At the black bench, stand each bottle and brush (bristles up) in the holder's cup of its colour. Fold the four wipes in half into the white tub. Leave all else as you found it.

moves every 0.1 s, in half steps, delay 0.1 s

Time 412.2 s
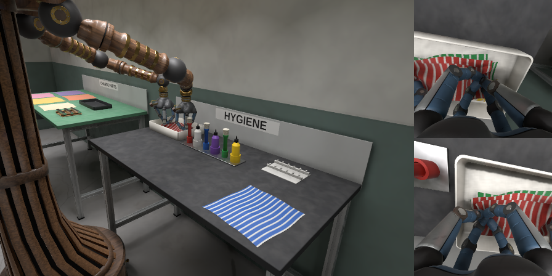C519 R473618637500600500485500599012t500492676i515498671m502523674r503504675e466519535 L434617663500600500401500485000t500498678i514499669m503486670r491491683e333516664

Rt500483503i512502508m499504505r472496504 L496496497t500527501i513500509m497487509r489507494
R498496497i512502508m501506506r470498505 L495496496t500524502i512499508r483504498
R495496496r483499503 Lr486503500
R495494496i502500501m500502501r495500501 L498496497i502500501
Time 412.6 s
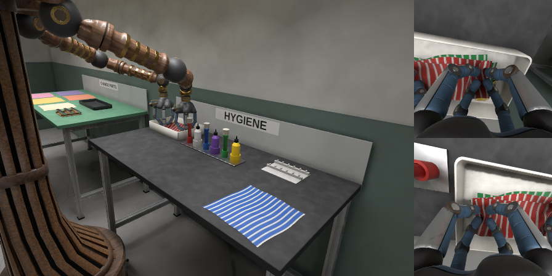C519 R472618636500600500485500599030t500475679i524500678m500525678r478500678e466519535 L433617663500600500401500485027t500523679i525500678m500476678r481498678e333515664

Rm500500499 L498496497t500501500
R498496497
L498498497
hold
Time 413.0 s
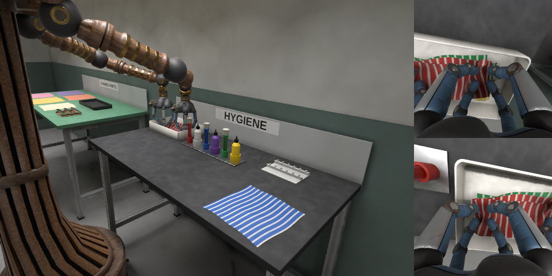C519 R472617636500600500485500599034t500473679i526500679m500527679r473500679e467519535 L433616663500600500401500485033t500527679i527500679m500474679r473500679e332515664

R498496497 L498498497
hold
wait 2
R497492499t500495500i506500500m500505500r495500500 L498490497t500505500i506500500m500494500r495500500
R497484499t500489500i511500500m500511500r490500500 L498482497t500511500i511500500m500488500r489500500
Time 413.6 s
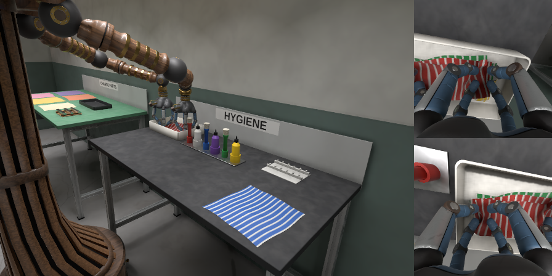C519 R471617636500600500485500599034t500473679i526500679m500527679r473500679e467519534 L433616663500600500401500485033t500527679i527500679m500474679r473500679e332515664

R497474499e502484508 L499474498
R497468499r494500500 L499470498
R495460498i503500500 L496462497e504480507
R492456498 L495456496e502476508
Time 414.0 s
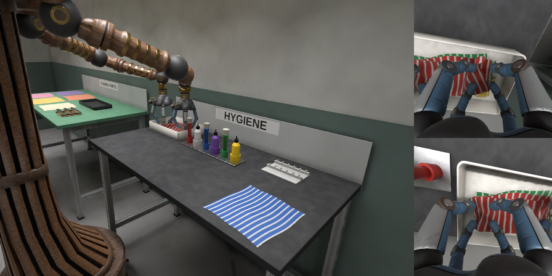C519 R471612636500600500485500599054t500463679i536500679m500537679r464500679e469516534 L433612663500600500401500485055t500537679i537500679m500463679r463500679e332513665

R490452494500502500500 L493452499500502500500
R485452490500506500500 L490454499500506500500
R481454483500508500500 L487454501500508500500
R479454482500510500500 L486456499500510500500
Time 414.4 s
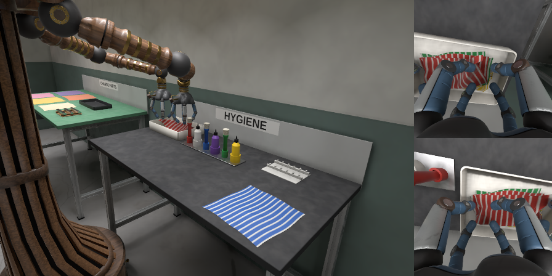C519 R469602635500600500487500599056t500462679i538500679m500538679r463500679e471512532 L432602663501600500401501487056t500537679i537500679m500462679r462500679e329508668

R479456482498510501500e510482494 L486458499498510501500
R480458484499510503500 L486458499498508501500e496474509
R481462486499508503500 L487462501500508500500
R485468485500506500500 L488470500501506502500
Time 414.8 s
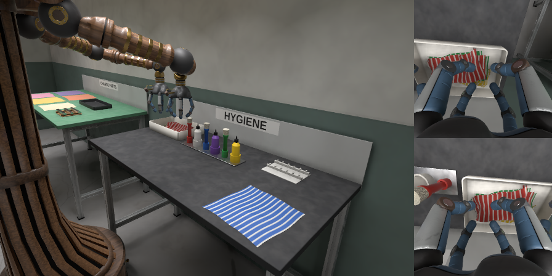C519 R465594632500600500493500600056t500462679i538500679m500538679r463500679e475509528 L429594663501600500400501494056t500537679i537500679m500462679r462500679e325503671

R490476490500504500500 L490478499501506502500
R492482493500504500500 L494482497500504500500
R495490496 L496490497
hold
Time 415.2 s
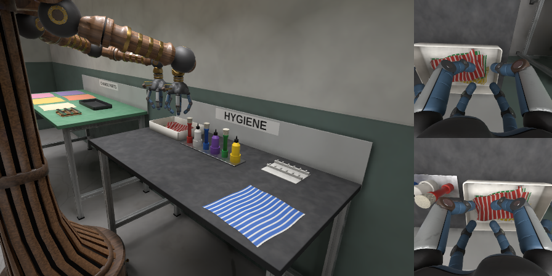C519 R462587630500600501498499600056t500462679i538500679m500538679r463500679e476507526 L427588663500600500400500499056t500537679i537500679m500462679r462500679e323500672

R499498498
hold
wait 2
R497498495 L503504496t500499500i499500500r501500500
R496500493 L504512495500498500500t500494498i492500497m500507497r508500497
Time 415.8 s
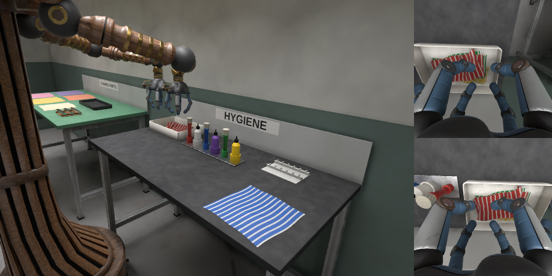C519 R462587630500600500499500600056t500462679i538500679m500538679r463500679e476507526 L427587663500600500400500498056t500537679i537500679m500462679r462500679e323500672

R497500490 L508518493500494500500t500497500i498500500m500502500r502500500
R498500488 L512524493500492500500t500497499i496500499m500504499r504500499
R496500484 L517532493500492500500t500492497i488500496m500511496r511500496
R494502481 L518538492502492499500t500499500i499500500m500500501r501500500
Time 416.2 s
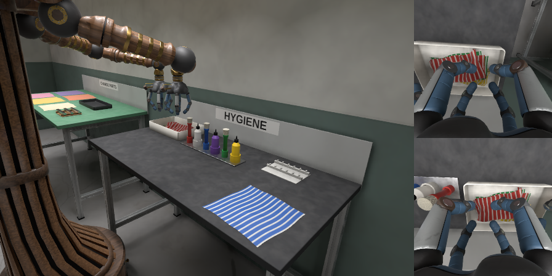C519 R461587629500600501499499600056t500462679i538500679m500538679r463500679e477508525 L428592662500600500400500495049t500534678i534500678m500465678r466500678e326503671

R494502481 L518542492502490499500t500504502i505500502r496500502e530522483
R492500482 L518540492500490500500r493500503e530520483
R493500483 L517534493500492500500e530520483
R494502485 L514532492502492499500
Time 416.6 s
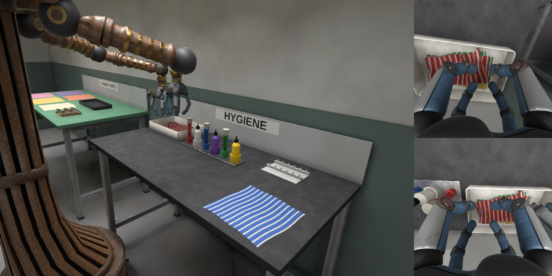C519 R460588625500600501499499600056t500462679i538500679m500538679r463500679e478509522 L432600661500600500401500488047t500533679i532500678m500467678r468500678e331507668

R496500489 L510526494502492499500
R494500490 L508520493
R495500491 L507514496499496498500
L503510498
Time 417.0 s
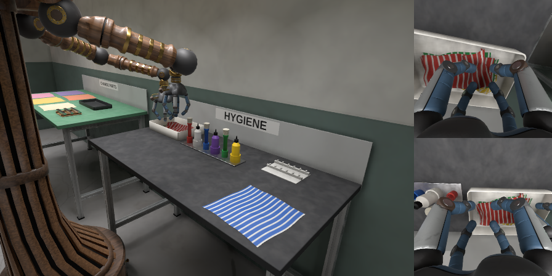C519 R459588623500600501499499600056t500462679i538500679m500538679r463500679e479509520 L436607660500600500401500483049t500535679i535500679m500466679r466500679e334511665

R498498497
L499498498502500499500
hold
hold
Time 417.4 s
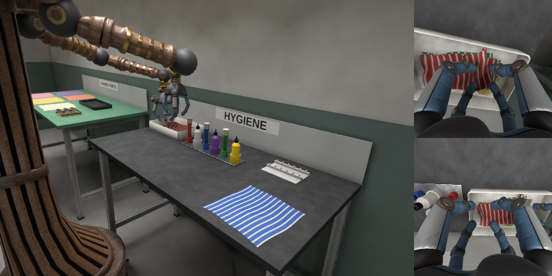C519 R459588622500600501499499600056t500462679i538500679m500538679r463500679e479510519 L437609660500600500402500481049t500535679i535500679m500466679r466500679e335512665

L499500498500498500500t500494500i495500500m500505500r505500500
L500504500500496500500t500488500i489500500m500511500r511500500
L503508501500494500500t500487500i488500500m500512500r512500500
L504512503500492500500t500488500i487500500m500512500r512500500
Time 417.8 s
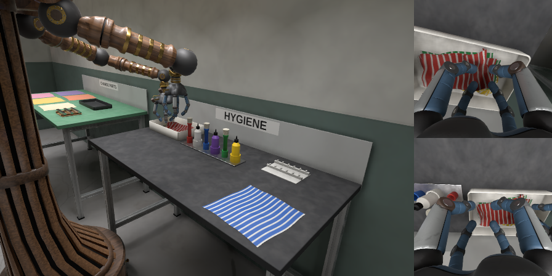C519 R459588622500600501499499600056t500462679i538500679m500538679r463500679e479510519 L437609660500600500402500480039t500529679i530500679m500470679r470500679e335512664

L504512503500492500500t500494500i494500500m500506500r506500500
L504512503500492500500t500496500i494500500m500506500r506500500
L504512503500490500500t500495498i493500497m500507497r507500497
L501514502500490500500t500499499i497500499m500503499r503500499
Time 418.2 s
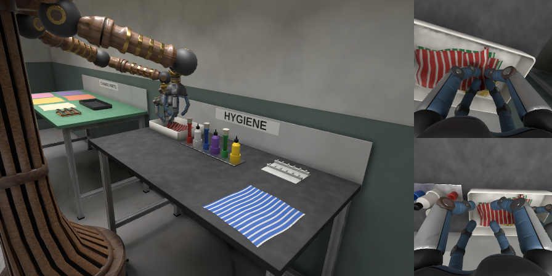C519 R459588622500600501499499600056t500462679i538500679m500538679r463500679e479510519 L438612661500600500403500474017t500518679i519500679m500481679r481500679e336514663

L501518502502492499500
L501520502t500502501m500499501r499500501e516506491
L500518500500498500500i501500501m500499501r499500501
L500516500
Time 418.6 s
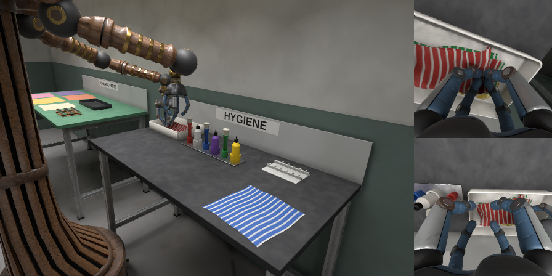C519 R459588622500600501499499600056t500462679i538500679m500538679r463500679e479510519 L439616662500600500405500468013t500517679i516500678m500484678r484500678e338516662

L499514498
L498510497
L498508497
L499506498
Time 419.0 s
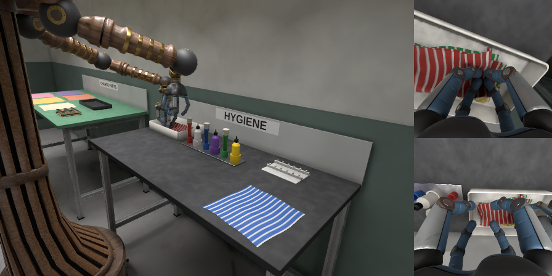C519 R459588622500600501499499600056t500462679i538500679m500538679r463500679e479510519 L439620662500600500405500468014t500517679i517500679m500483679r483500679e338518661

hold
hold
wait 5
L497498502502502499500
L496498505500504500500
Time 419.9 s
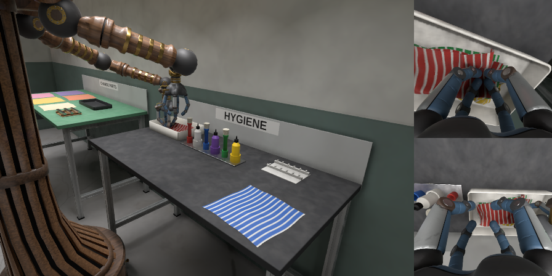C519 R459588622500600501499499600056t500462679i538500679m500538679r463500679e479510519 L439621662500600500405500468014t500517679i517500679m500483679r483500679e339518660

L495498507500508500500
L493496508500510500500
L493496508500510500500
L493498508500510500500
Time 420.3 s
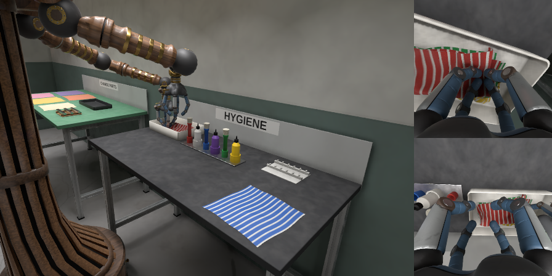C519 R459588622500600501499499600056t500462679i538500679m500538679r463500679e479510519 L438621664500600500404500473014t500517679i517500679m500483679r483500679e338518661

L491498509500510500500
L491498509500510500500
L491498509500510500500
L493498508500510500500
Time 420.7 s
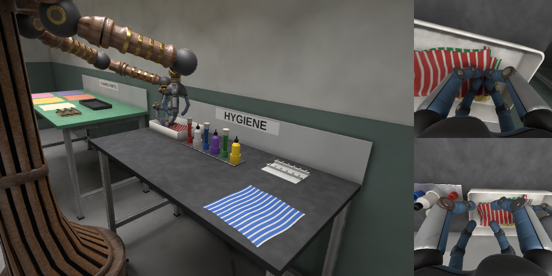C519 R459588622500600501499499600056t500462679i538500679m500538679r463500679e479510519 L437621666500600500402500480014t500517679i517500679m500483679r483500679e337517661

L494498510502510499500
L493498508502510499500
L492498507500508500500
L496498505500506500500
